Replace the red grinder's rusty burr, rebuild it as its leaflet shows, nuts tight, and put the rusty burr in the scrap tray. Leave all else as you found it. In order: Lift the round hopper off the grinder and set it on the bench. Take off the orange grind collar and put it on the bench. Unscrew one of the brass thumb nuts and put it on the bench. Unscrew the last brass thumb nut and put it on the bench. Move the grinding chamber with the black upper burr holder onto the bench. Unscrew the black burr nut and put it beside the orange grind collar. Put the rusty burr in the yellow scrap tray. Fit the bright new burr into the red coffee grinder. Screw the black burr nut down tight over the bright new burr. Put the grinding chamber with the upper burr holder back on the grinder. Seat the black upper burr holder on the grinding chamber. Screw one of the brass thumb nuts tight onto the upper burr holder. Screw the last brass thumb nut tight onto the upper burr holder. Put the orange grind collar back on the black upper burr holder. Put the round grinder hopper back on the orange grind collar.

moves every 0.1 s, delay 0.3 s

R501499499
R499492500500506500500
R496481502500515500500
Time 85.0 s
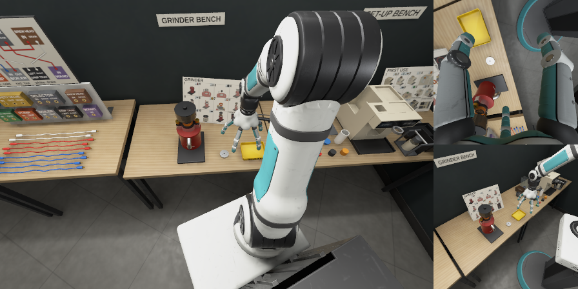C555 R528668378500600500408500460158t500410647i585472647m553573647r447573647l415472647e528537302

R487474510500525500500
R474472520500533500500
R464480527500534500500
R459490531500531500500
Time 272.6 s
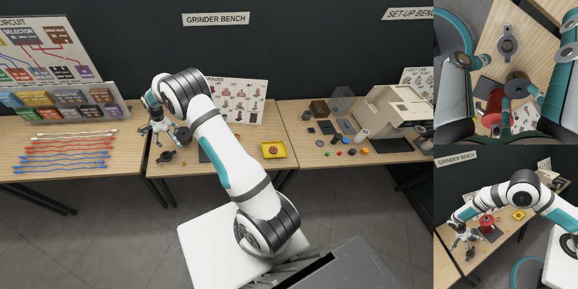C555 R429705402500600500526500597091t500446647i612464629m531543647r468543647l389464631e481579338

R496543497500463500500
R499532498501478501500
R501518499501490501500
R502506499
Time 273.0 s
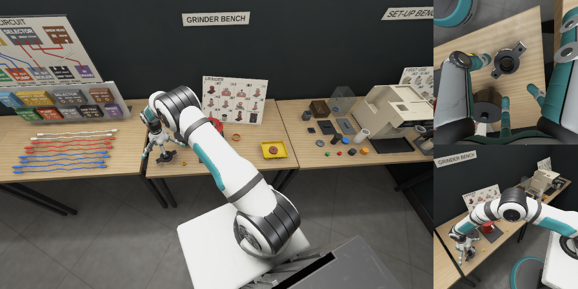C555 R424726399501600499457501590092t500446647i612464629m531543647r468543647l389464631e474594341

hold
hold
hold
R502510501
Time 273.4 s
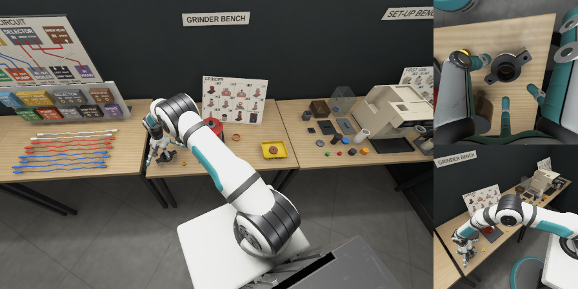C555 R423733399500600500444500583092t500446647i612464629m531543647r468543647l389464631e472601342

R502522501500499500500
R502529500
R501528500
R501525499
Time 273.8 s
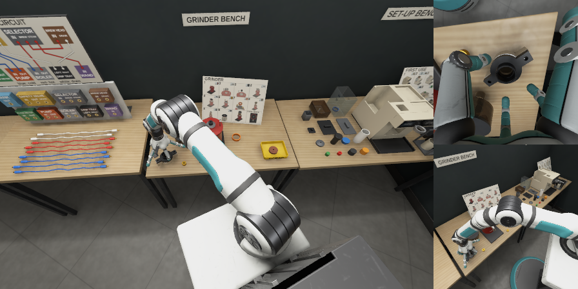C555 R423736399500600500444500583092t500446647i612464629m531543647r468543647l389464631e472602343

R501521500t500502500m499498500r501499500l498499498
R501513500t500505500m497496500r503496500
Rt500508500m495493500r505493500
Rt500510500m494491500r507491500
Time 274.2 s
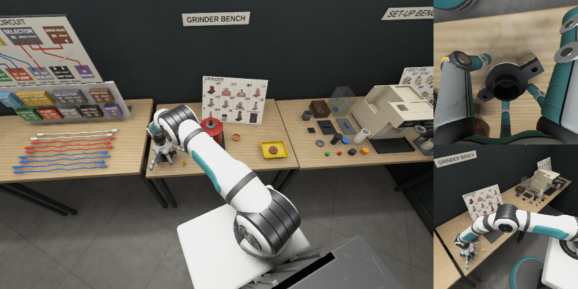C555 R423749399500600500444500583091t500446647i612464629m531543647r468543647l389464631e471613344

Rt500511500m493491500r507491500l498499498
Rt500508498i499500501m496494498r504495498l499500499
Rt500518493i497501503m490486494r508488495l501500501
Rt500529486i495501504m484477489r514480490l505501504
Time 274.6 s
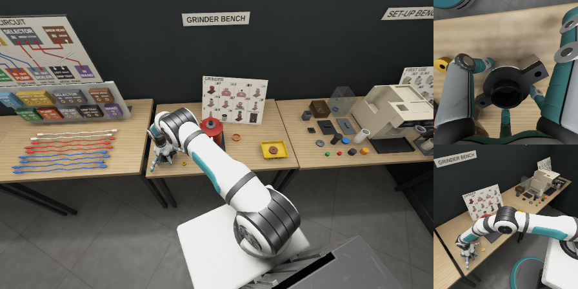C555 R423751399500600500444500583074t500455647i612464629m527537647r474536647l389464631e471616344

Rt500531486i494502505m483475489r515479490l507502505
Rt500532486i494502505m482474488r516478490l507502505
Rt500531486i494502505l506502505
Ri494502504l506502504
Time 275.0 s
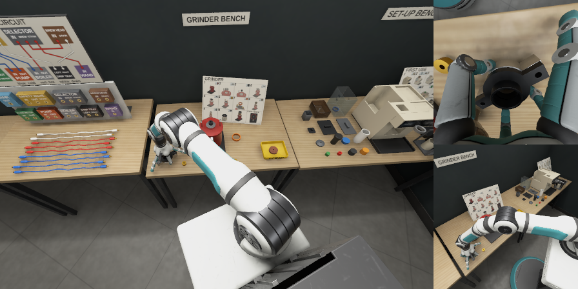C555 R424751399500600500444500583069t500458646i609465632m525536646r476533645l392465634e471616344

Ri494502504l506502504
Ri494502504
R501497500i493502504l505502503
Ri493502504r516479490l505502503
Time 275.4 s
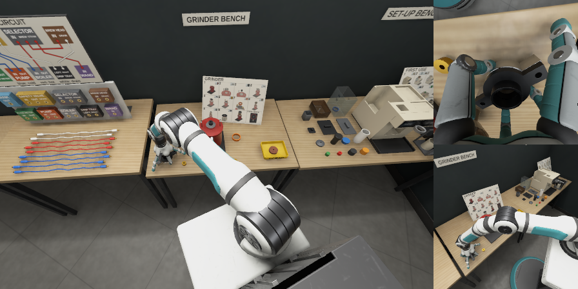C555 R424751399500600500444500583068t500458646i601467638m525536646r476533646l401467640e471616344

Ri493502504m483473488
hold
hold
R501484499i498501501l502501501
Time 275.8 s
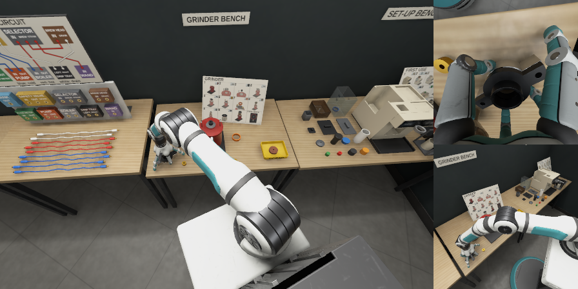C555 R424751399500600500444500583069t500458646i594469642m525536646r476533646l406469643e471616344

R501470500500501500500
R502455501500503500500
R505445501500506500500
R509440504500508500500
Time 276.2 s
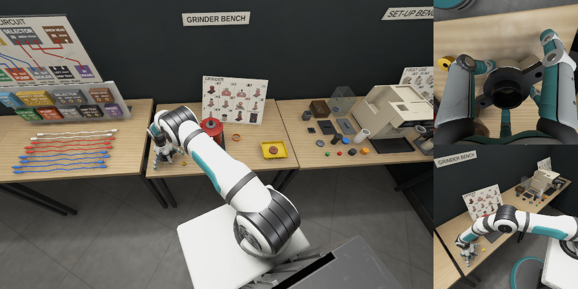C555 R424747399500600500444500583069t500458646i590471645m526536646r476533646l408470644e471614344

R513441506499508500500
R519445508499508500500
R524447511500509500500
R531452514500509500500
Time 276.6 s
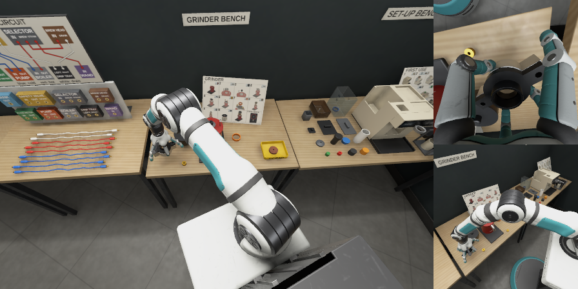C555 R426725400500600500452500588068t500458646i590471645m526536646r476533646l409471644e474596342

R536457516500509500500
R541464519500509500500
R544469521500509500500
R548475523499508499500
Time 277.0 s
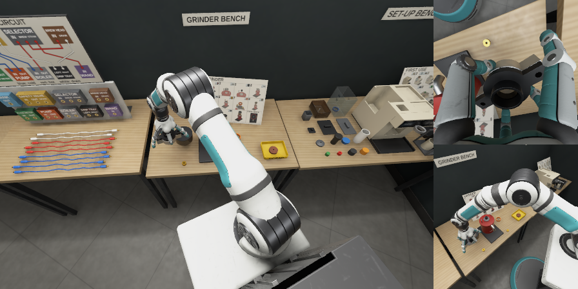C555 R437704406500600500464500593068t500458646i590471645m526536646r476533646l409471644e483579340

R550480524500508499500
R551485524500507500500
R551489524500507500500
R552493524500507500500
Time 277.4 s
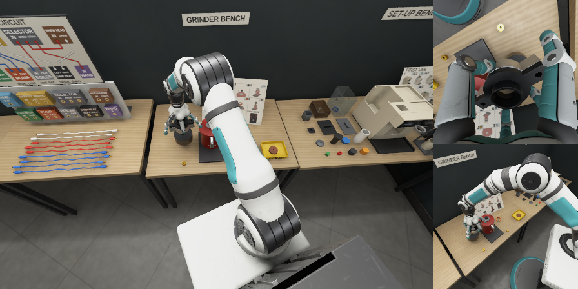C555 R456692415500600500476500597068t500458646i590471645m526536646r476533646l409471644e494571341

R551497524500506500500
R545502521500505500500
R536508516500505499500r517479490l501500500
R521510509501504499500
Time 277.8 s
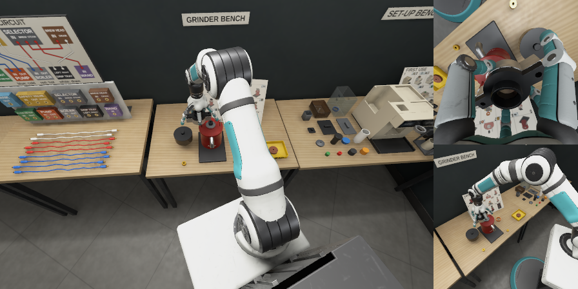C555 R478689426499600500487500599068t500458646i590471645m526536646r476533646l409471644e504569344

R508509503
R501504500501501500500l501500500
hold
hold
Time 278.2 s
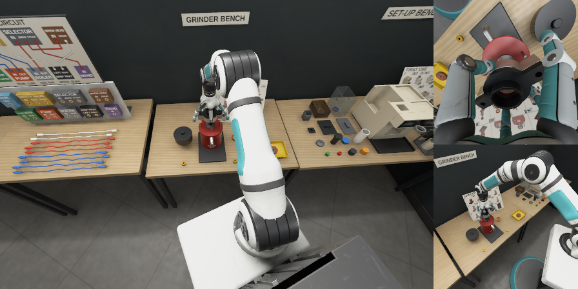C555 R491693431500600500493500600068t500458646i590471645m526536646r477533646l410471645e511573349

hold
hold
R501498499
hold
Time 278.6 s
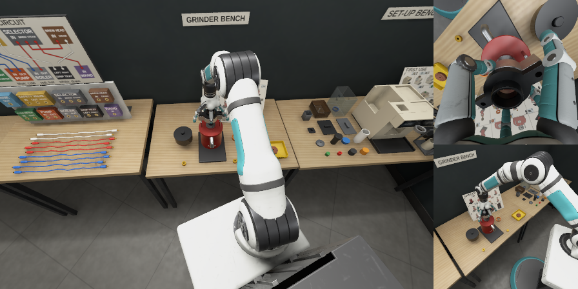C555 R491694432500600500494500600068t500458646i590471645m526536646r477533646l411471645e511574349

R501499498
hold
hold
hold
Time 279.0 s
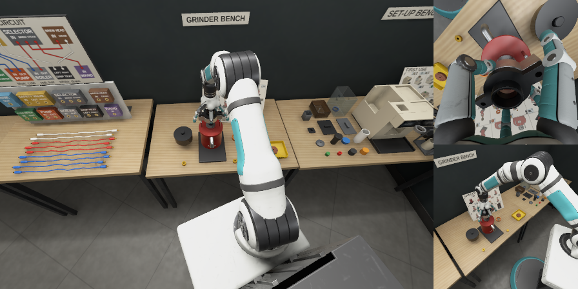C555 R491694432500600500494500600068t500458646i590471645m526536646r477533646l411471645e511574349

R501499499
R501501499
R501503499
R501503499
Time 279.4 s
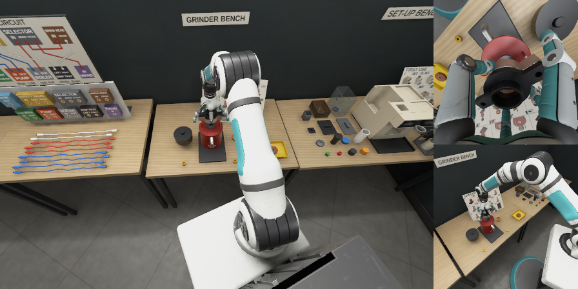C555 R491695431500600500494500600068t500458646i590471645m526536646r477533646l411471645e511574349

R501502499
R501501499
R501501499
R501501499499500501500
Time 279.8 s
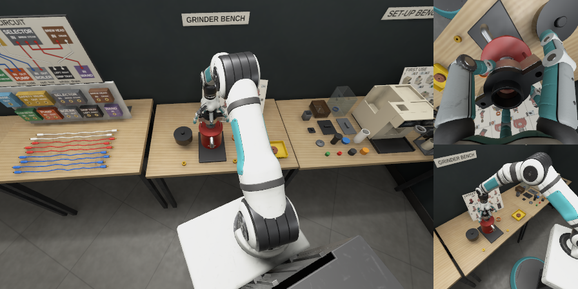C555 R491697431500600500494500600068t500458646i590471645m526536646r477533646l411471645e511575350

R501501500498500502500
R502502501498500502500
R502502501497500502500
R502502500497500502500m481473487r515479491
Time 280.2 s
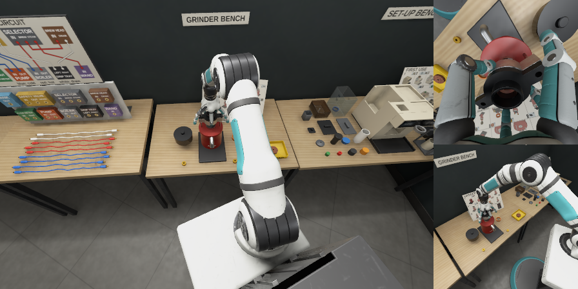C555 R491698431499600499494501600068t500458646i590471645m526536646r477533646l411471645e511576351

R501502500499500502500
R501502499
R501502499
R501503500
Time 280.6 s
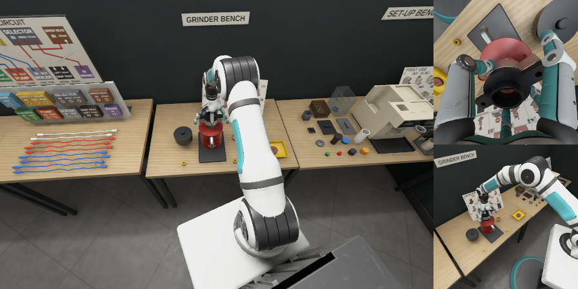C555 R492700432496600495494505600068t500458646i590471645m526535646r477533646l411471645e512579352

R501503500
R500503499502500499500
R500503499503500498500
R500503498503501498500
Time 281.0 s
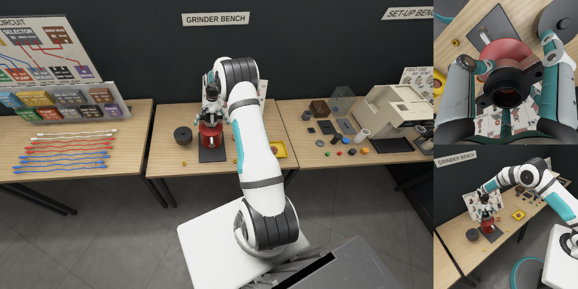C555 R492703432496600495494505600068t500458646i590471645m526535646r477533646l411471645e512580353

R500503498502501498500
R501502499502500498500
R502503500
R502503500
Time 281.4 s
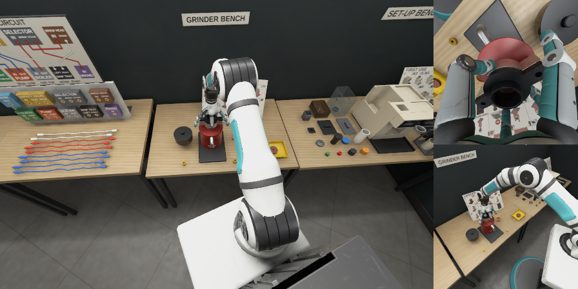C555 R491705431498600499494501600068t500458646i590471645m526535646r477533646l411471645e511580353

R502503499
R502502499t501531486m480474486r514479490
R502501499
R501500499
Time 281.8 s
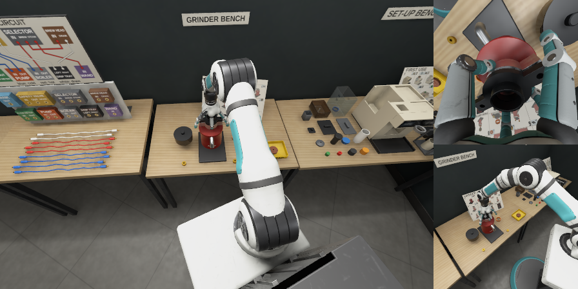C555 R492707432500600500494500600068t500458646i590471645m527535646r477533646l411471645e510581353

R500500498
hold
R500499499
hold
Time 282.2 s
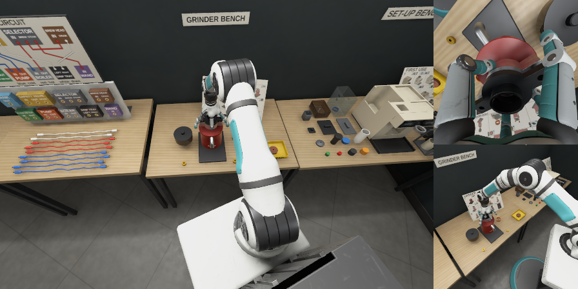C555 R491707432500600500494500600068t500458646i590471645m526535646r477533646l411471645e510581354

hold
hold
R501498500500502500500
R501498500500503500500
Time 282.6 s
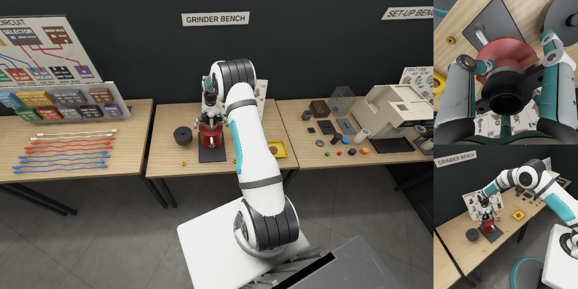C555 R491708431500600500494500600068t500458646i590471645m526536646r476533646l411471645e510581353

hold
R501499500
R501503500
R500507500
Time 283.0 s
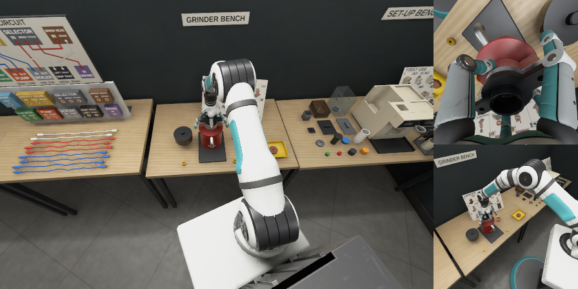C555 R491708432500600500496500600068t500458646i590471645m527535646r477533646l411471645e510581354

R500507500
R501504500
Rm479474487r513479491
hold
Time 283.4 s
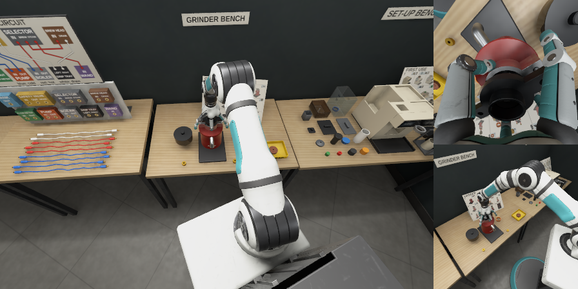C555 R491710432500600500496500600068t500458646i590471645m527535646r477533646l411471645e510583354

hold
R501495499500499500500
R501491498500497500500
R501489498500497500500
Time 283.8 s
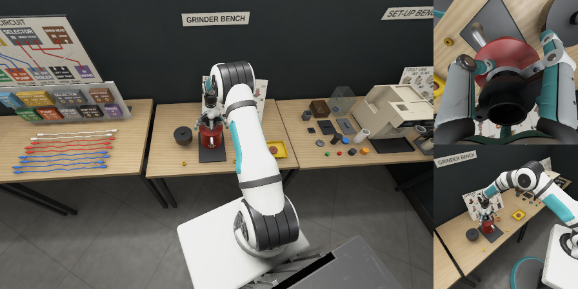C555 R491711432500600500496500600068t500458646i590471645m526535646r477533646l411471645e510584355

R500490498500498500500
R501494498
hold
hold
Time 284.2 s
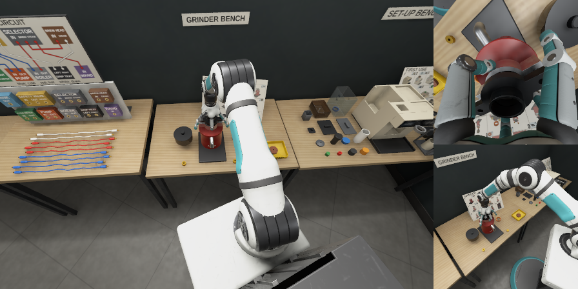C555 R491708431500600500492500600068t500458646i590471645m525536646r475533646l411471645e510582354

hold
R501498499500502500500
R501498500500503500500
hold
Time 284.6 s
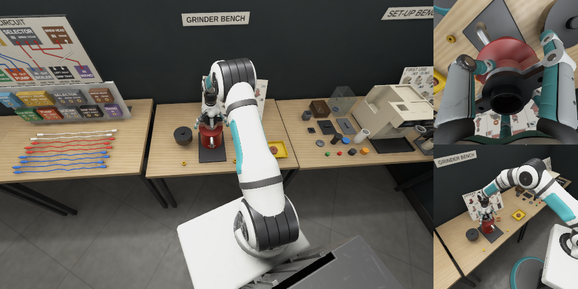C555 R491707431500600500491500600068t500458646i590471645m525536646r475533646l411471645e510581353

hold
hold
hold
hold
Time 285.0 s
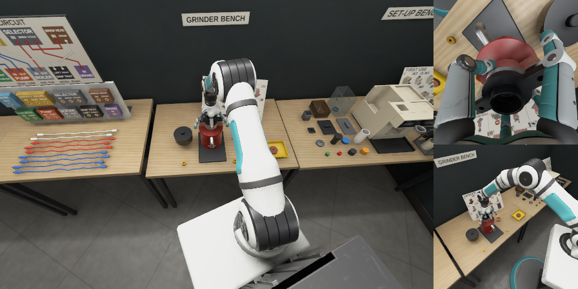C555 R491707431500600500493500600068t500458646i590471645m525536646r476533646l411471645e510581353

R501498500500502500500
R501498501500504500500
hold
R500499500
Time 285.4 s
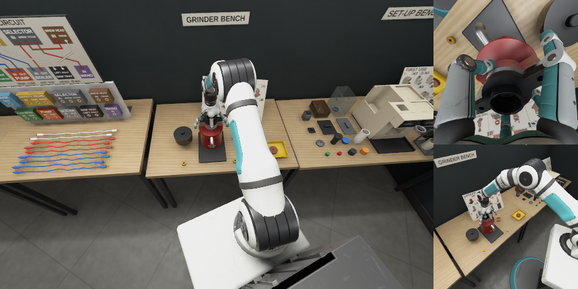C555 R491707431500600500494500600068t500458646i590471645m525536646r476533646l411471645e510581353

R500503500
R500508500
R501508500
R501504500
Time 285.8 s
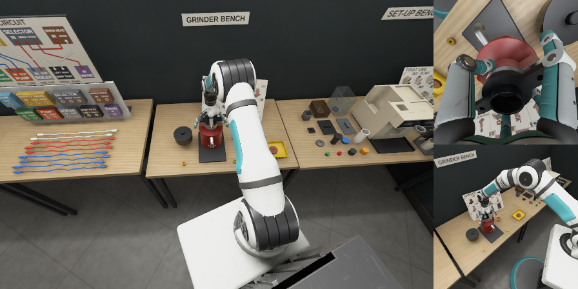C555 R491707432500600500496500600068t500458646i590471645m526535646r477533646l411471645e510581354

hold
hold
R501495500500499500500
R501491499500497500500
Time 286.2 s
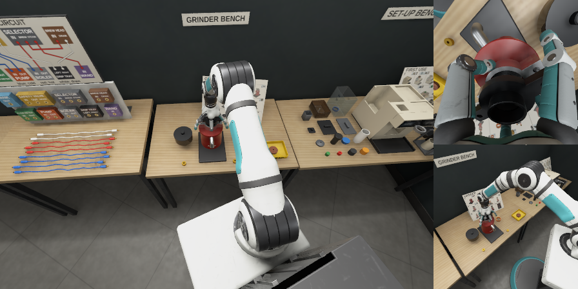C555 R491711432500600500496500600068t500458646i590471645m526535646r477533646l411471645e510583355

R501489498500497500500t501531487m479473486
R501490498500498500500
R501494498
hold
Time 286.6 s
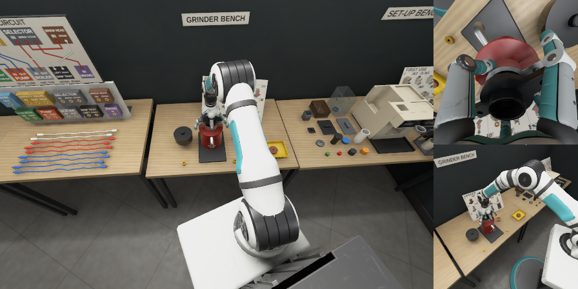C555 R491709431500600500492500600068t500458646i590471645m525536646r476533646l411471645e510582354

hold
hold
R501499499500501500500t501531487m481472486r515481491
R501499500500502500500
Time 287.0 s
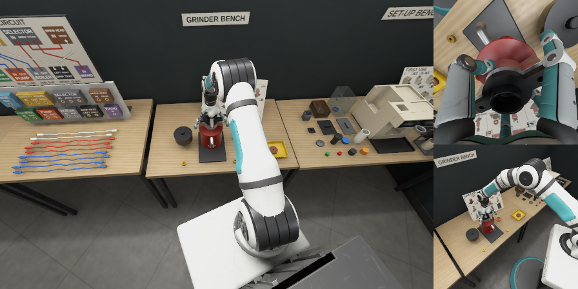C555 R491707431500600500491500600068t500458646i590471645m525536646r475533646l411471645e510581353

R501499500500502500500
hold
hold
hold
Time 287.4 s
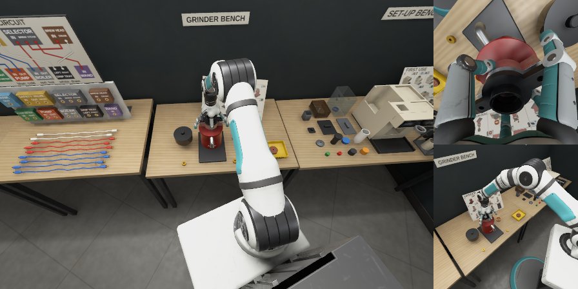C555 R491707431500600500493500600068t500458646i590471645m525536646r476533646l411471645e510581353

hold
R501498500500502500500
R501498500500504500500
hold
